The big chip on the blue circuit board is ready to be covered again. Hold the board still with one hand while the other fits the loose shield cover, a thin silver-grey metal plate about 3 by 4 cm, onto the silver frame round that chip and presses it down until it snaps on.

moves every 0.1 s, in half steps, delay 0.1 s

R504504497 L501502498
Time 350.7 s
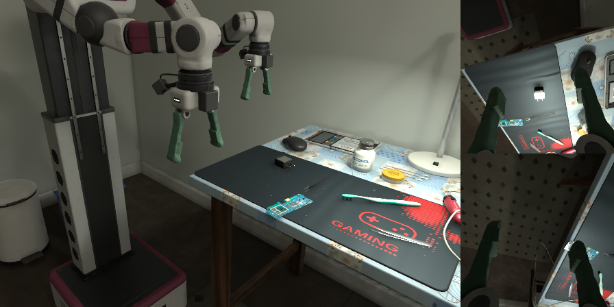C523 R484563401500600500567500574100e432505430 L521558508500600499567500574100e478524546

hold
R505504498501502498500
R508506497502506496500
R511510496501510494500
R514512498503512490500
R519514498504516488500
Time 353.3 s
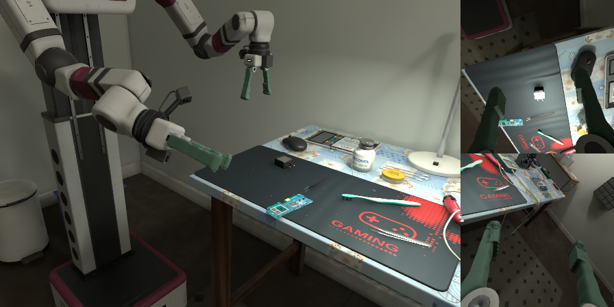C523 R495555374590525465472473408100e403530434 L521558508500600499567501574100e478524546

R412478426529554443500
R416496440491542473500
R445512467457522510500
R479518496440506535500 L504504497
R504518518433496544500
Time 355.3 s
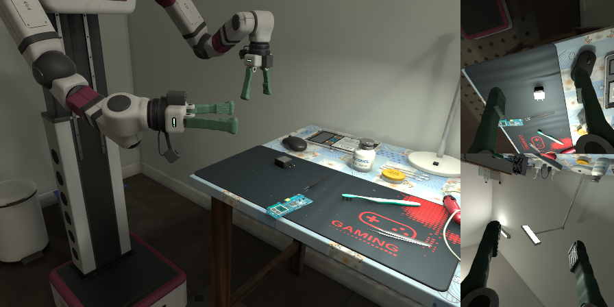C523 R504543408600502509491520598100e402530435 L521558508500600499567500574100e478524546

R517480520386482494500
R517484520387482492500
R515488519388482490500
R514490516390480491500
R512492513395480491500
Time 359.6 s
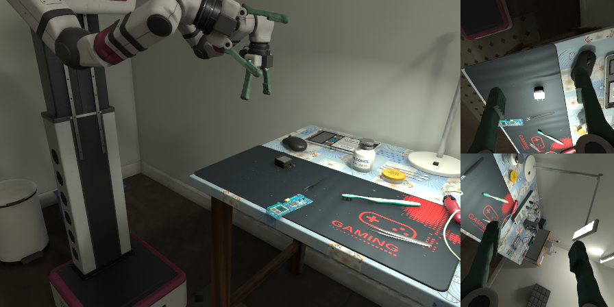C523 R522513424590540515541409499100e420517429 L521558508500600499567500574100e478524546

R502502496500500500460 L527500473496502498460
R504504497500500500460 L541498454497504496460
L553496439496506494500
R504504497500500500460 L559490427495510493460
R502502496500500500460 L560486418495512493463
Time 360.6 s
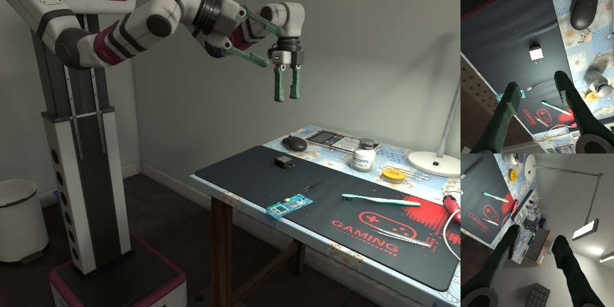C523 R522514424590540514541409499040e420517429 L542552479506600492577500564051e491518514

hold
hold
hold
hold
hold
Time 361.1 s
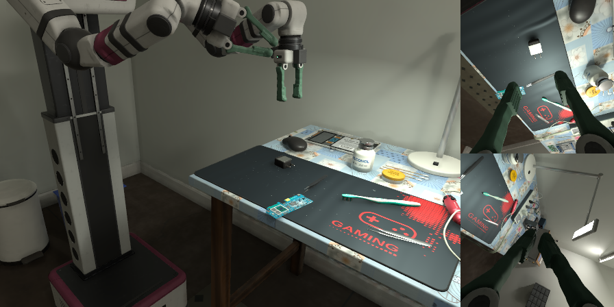C523 R522514424590540514541409499005e420517429 L542552478507599492577499564051e491518514

L502504496
L504506496
hold
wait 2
R504508497 L502508496
R504518497e498518504 L502518496e499518506
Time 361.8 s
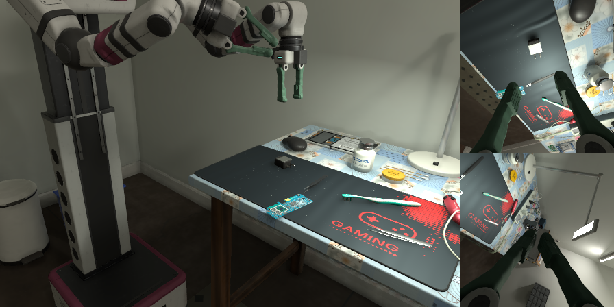C523 R522514424590540514541409499005e420518429 L543552478507599492577499563051e491518513

R503530499e498534504 L503532499e501532507
R504542497e497544505 L503542499e499542506
R504550497e496546507 L504550497e496544507
R501554498e495546506 L502554496e496546504
R501546498e496544507 L501548498e497544505
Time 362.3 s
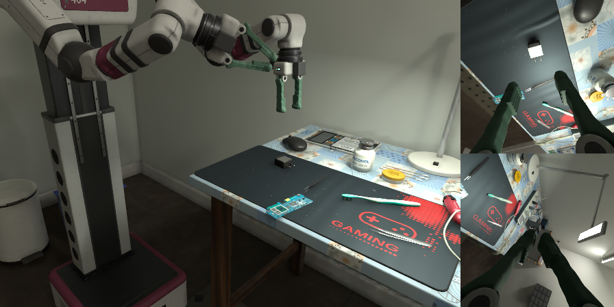C523 R522524424590540514541409499005e420528429 L543563478507599492577500563051e491529513

R503542499e497542505 L501542498e499542506
R503542499e498542504 L503540499e499542506
R503544499e498544504 L503542499e499542506
R504542497e498544504 L503544499e499542506
R504542497e498542504 L501544498e499542506
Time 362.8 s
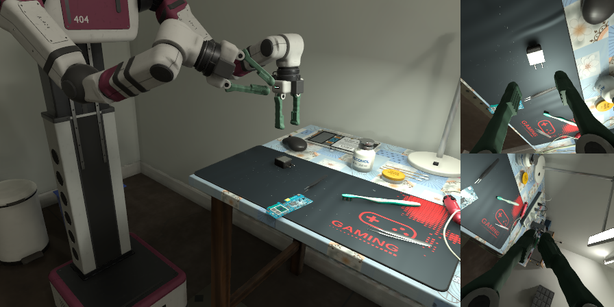C523 R522536424590540514541409499005e420539429 L543574478507599492577500563051e490540513

R502542496e498542504 L501542498e499542506
R501540498e498542504 L501540498e499540506
R501540498e498542504 L503540499e499540506
R503542499e498542504 L503540499e500540504
R503542499e498542504 L502540496e500540504
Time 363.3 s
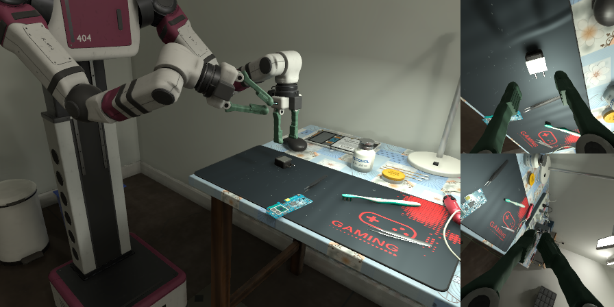C523 R522546424590540514541409499005e419550429 L543585478507599492577499563051e490551513

R503536499e501540503 L502536496e502540505
R501528498e502538501 L501528498e504538506
R502516496e502524501 L503516499e504522506
hold
L501504498
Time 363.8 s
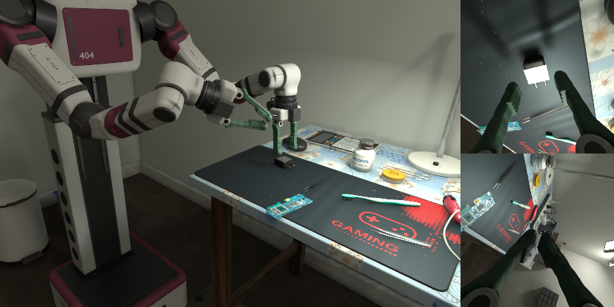C523 R522553424590540514541409499005e420557429 L543592478507599492577499564051e491558513

hold
hold
L501506498
L501520498
L501532498499500502500
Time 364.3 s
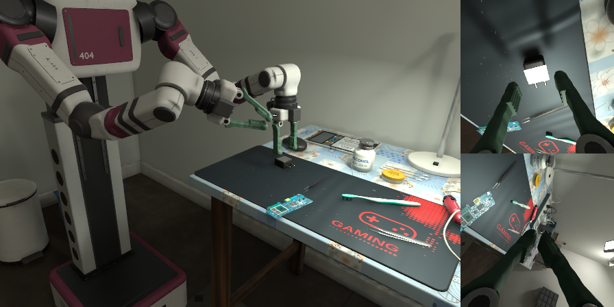C523 R522553424590540514541409499005e420557429 L543592478507599492577499563051e491558513

L503532499
R503504499 L503526499
L501522498
L501520498
L501514498
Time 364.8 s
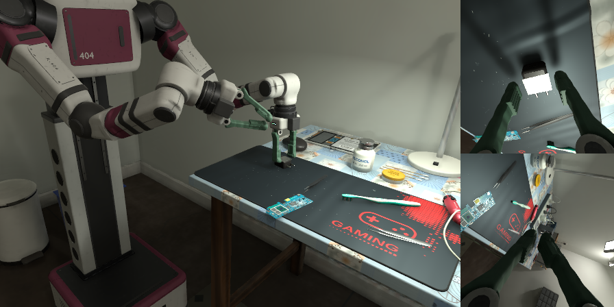C523 R522553424590540514541409499005e420557429 L542599478506599492577500563051e489560513

hold
hold
L503502499500502500482
hold
hold
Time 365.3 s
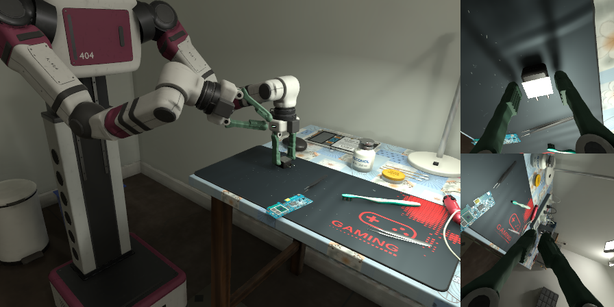C523 R522553424590540514541409499005e420557429 L543600478506599492578500563051e489560513

hold
hold
hold
hold
hold
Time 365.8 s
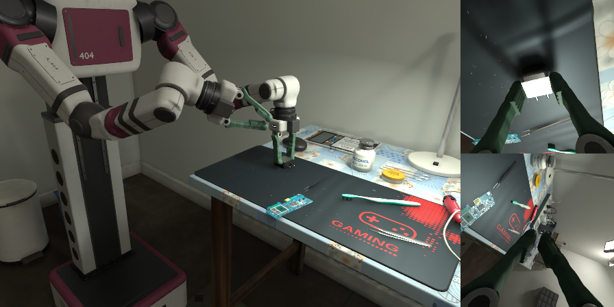C523 R522553424590540514541409499005e420557429 L543600478506599492578500563036e489560513

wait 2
L503486495
L506468488
L509458473
L510454458
L516450434
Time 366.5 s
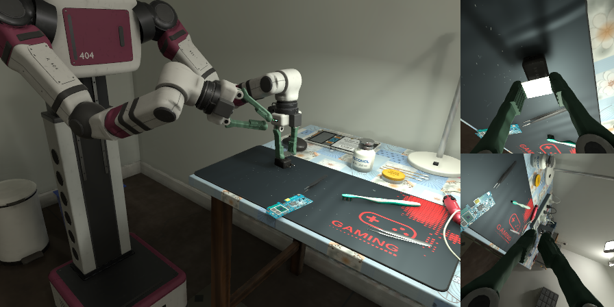C523 R522553424590540514541409499005e420557429 L544592474506599491578500563036e492556508

L518446415
L518442406
L516442403500502500500
L509440403
L500440408
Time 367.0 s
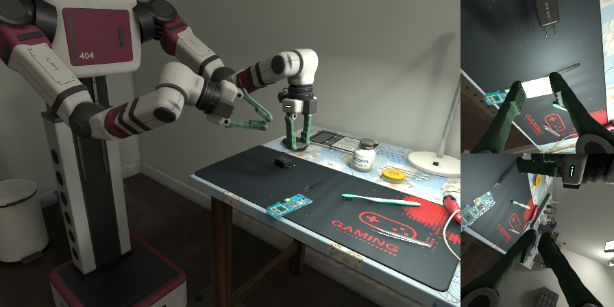C523 R522553424590540514541409499005e420557429 L548576451505600492578501562036e497537485

L488444413
L476446418
L468448421500502500500
L462450425500502500500
L460450428
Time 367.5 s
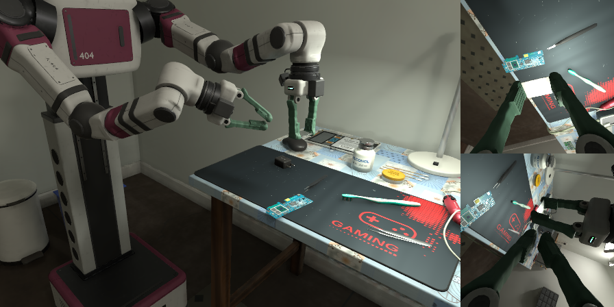C523 R522553424590540514541409499005e420557429 L541560428506600492579500561036e492519469

L460454433
L467464445
L480476461498502499500
L493490478
L503500490
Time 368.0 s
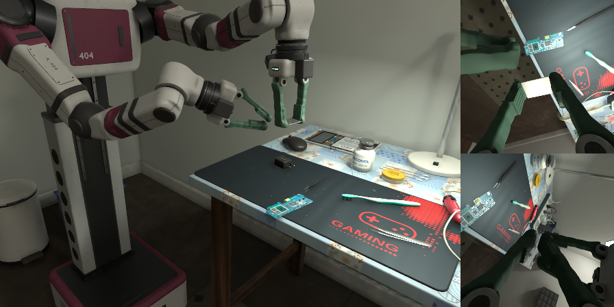C523 R522553424590540514541409499005e420557429 L531550415507599492579500561036e487508461

hold
hold
hold
hold
R501506498 L504506496
R503514499e498514504 L505514494e500510500
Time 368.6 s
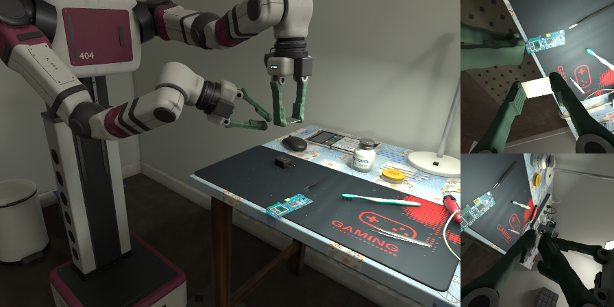C523 R522553424590540514541409499005e420557429 L531550415506599491579500561036e487509462

R503526499e498526504 L505526494e500520500
R504538497e498536504 L505536494e500536500
R504546497e497542505 L505546494e501548503
R503550499e497544505 L504550496e501550503
R501546498e497542505 L504544496e501546503
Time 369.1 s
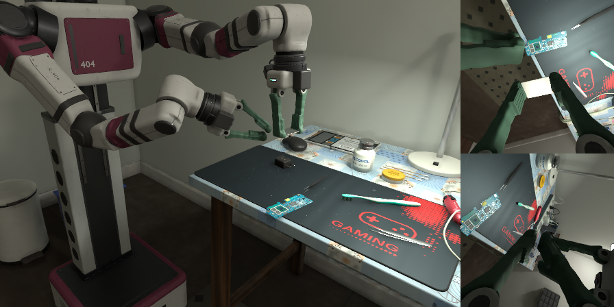C523 R522562424590540514541409499005e420566429 L532559415506599491579500561036e487517461

R501540498e498540504 L504542496e500542500
R501536498e499540502 L504540496e500542500
R503540499e499542502 L503540495e500542500
R503544499e498542504 L504542496e500544500
R503540499e498540504 L504540496e500542500
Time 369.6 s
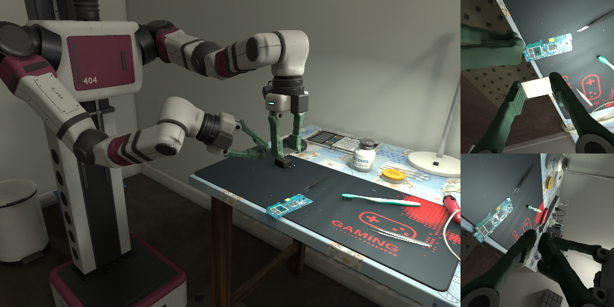C523 R522573424590540514541409499005e419577430 L531570415506599492579500561036e487528461

R503538499e499538502 L504538496e500540500
R501538498e499540502 L504538496e500540500
R501540498e499542502 L504540496e500542500
R503544499e498542504 L503544495e500546500
R504542497e498540504 L503542495e500542500
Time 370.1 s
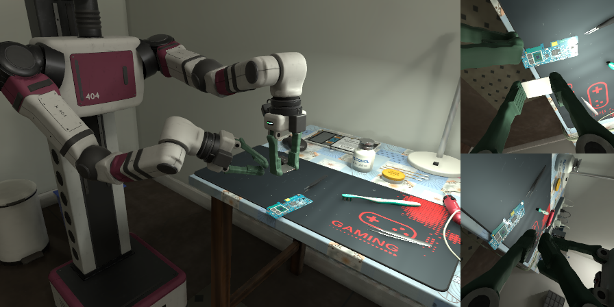C523 R522584424590540514541409499005e419587430 L532580415506599491579500561036e487539461

R501538498e499538502 L504538496e500538500
R501536498e499538502 L504536496e502538501
R503538499e499540502 L504538496e502540501
R503536499e502540501 L504536496e500540500
R503526499e503534499 L504524496e502530501
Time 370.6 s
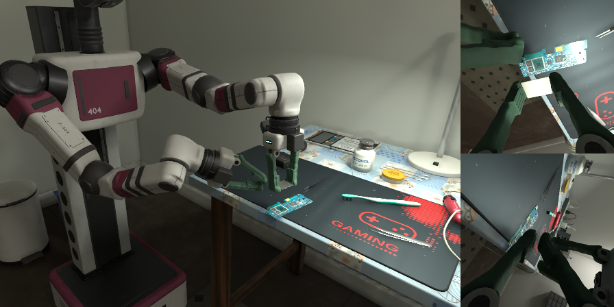C523 R522594424590540514541409499005e420598429 L532590415506599491579500561036e487549461

L503510495
hold
L504504497502500501500
hold
hold
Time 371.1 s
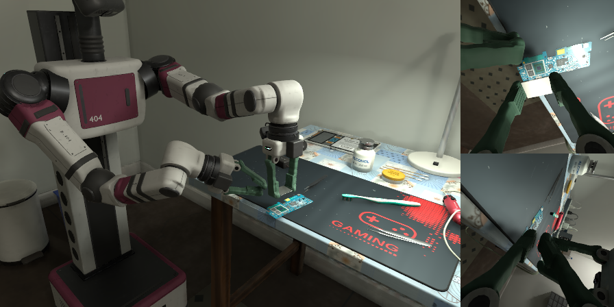C523 R522595424590540514541409499005e420600429 L532592415506599492579500561036e487549461

R519506503
R538508510502500501500
R554508514
R563508516
R565508517
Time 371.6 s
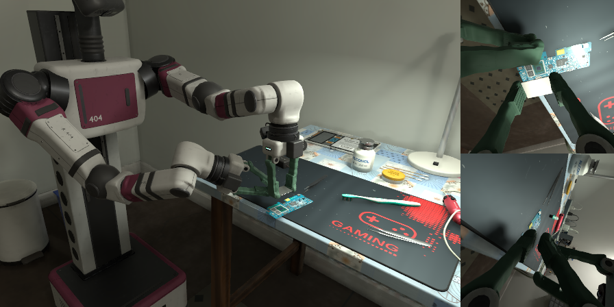C523 R531596427590541515541409498005e427593428 L532592415506599492579500561036e487550461

R563510516502502501500
R548514511 L503502495
R529518506
R515518501
R507516499
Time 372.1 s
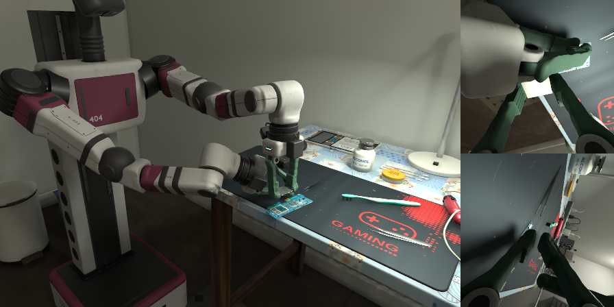C523 R542599430590541515542409497005e434583427 L532592415506600492579500561036e487550461

R503510499
hold
R504504497
hold
hold
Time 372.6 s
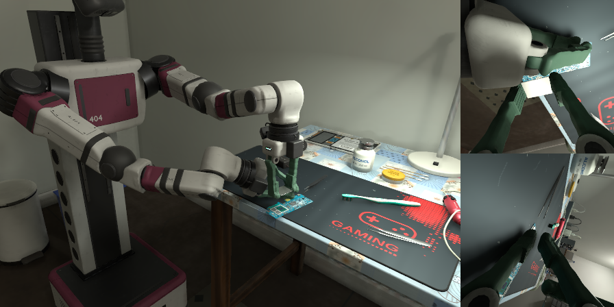C523 R543601431590541514542409497005e434583427 L531592415506600492579500561036e487550461

hold
hold
R504506497
R504508497
hold
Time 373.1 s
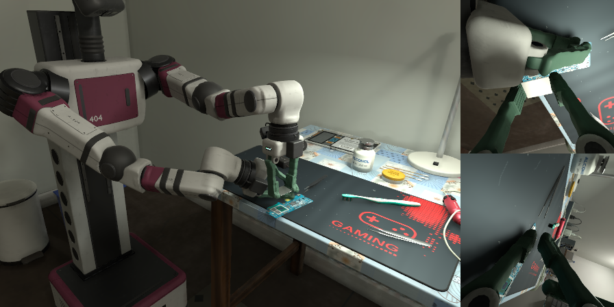C523 R543601431590541514541409497004e434583427 L531592415506600492579500561036e487550461

R504508497
hold
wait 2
L504516496
R504510497 L503530495
L503538495
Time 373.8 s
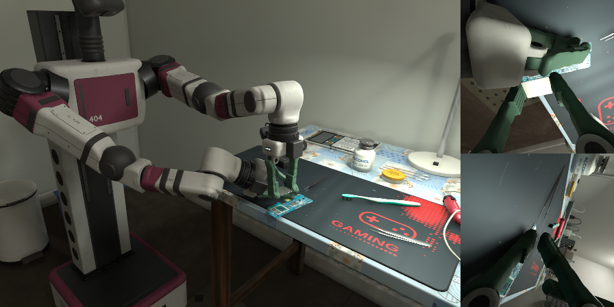C523 R543601430590541514541409497004e434583427 L531594415506600492579500561036e487552461

L502538496
L503530495498500499500
L504522496
L504516496
L505514494
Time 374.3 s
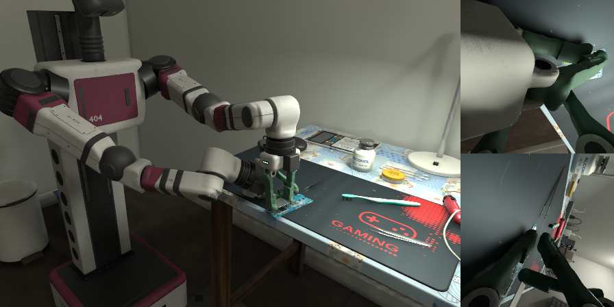C523 R543601430590540514541409497004e434583427 L531601415506599491579500561036e486558462

hold
L504506496
hold
hold
hold
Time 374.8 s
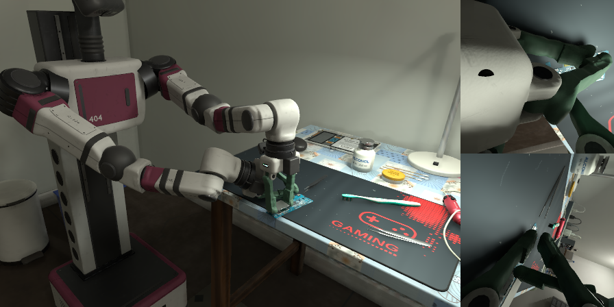C523 R543601430590540514541409497004e434583427 L531602415506599491579500561036e486558462

hold
L505504494
hold
L505504494
hold
L505504494
hold
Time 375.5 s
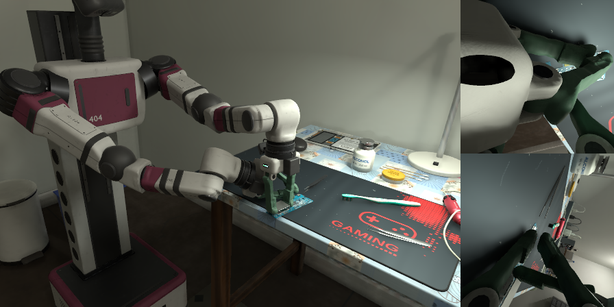C523 R543601430590540514541409497004e434583427 L531602415506599491579500561036e486557462

hold
hold
L504504497502500501510
L504504497502500501506
hold
hold
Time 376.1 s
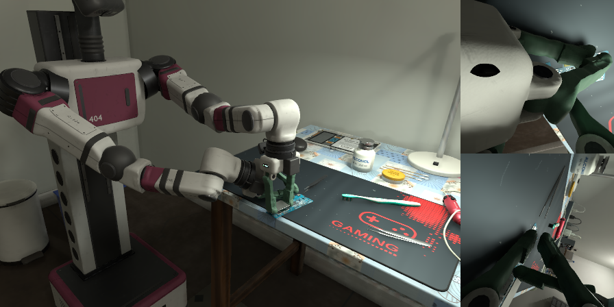C523 R543601430590540514541409497004e434583427 L531602415506599492579500561037e486557462

hold
hold
L505504494
L505500494
L505498494500500500470
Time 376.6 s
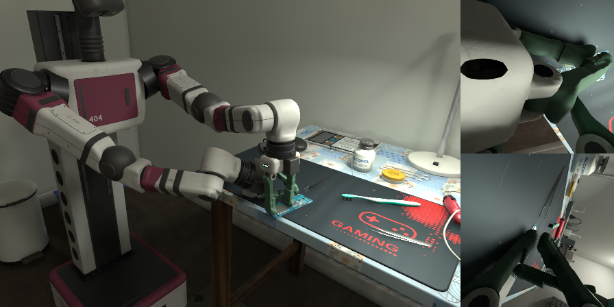C523 R543601430590540514541409497004e434583427 L531602415506599492579500561042e486557462

hold
hold
hold
hold
L504504496
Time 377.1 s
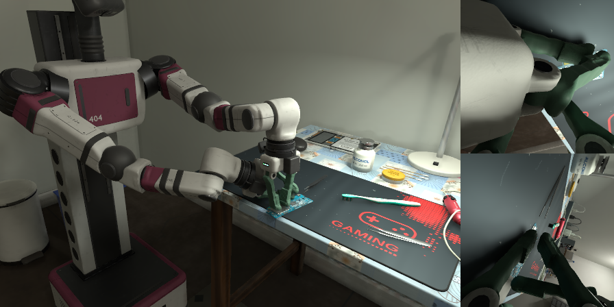C523 R543601430590540514541409497004e434583427 L531602415506599492579500561012e486556462

hold
hold
L504508496
L504514496
L504516496
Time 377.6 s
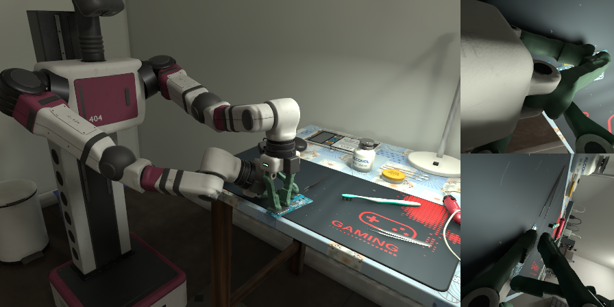C523 R543601430590540514541409497004e434583427 L531603415506599492579500561012e486557462

L505518494
L505520494
R505510498
L504518496
L504518496
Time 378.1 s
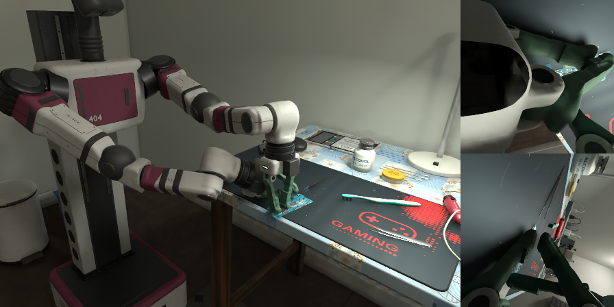C523 R542601431590540514541409497004e434583427 L531603415507599491579500561012e486557462

R505512498 L504520496
hold
hold
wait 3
L505502494
L505480494
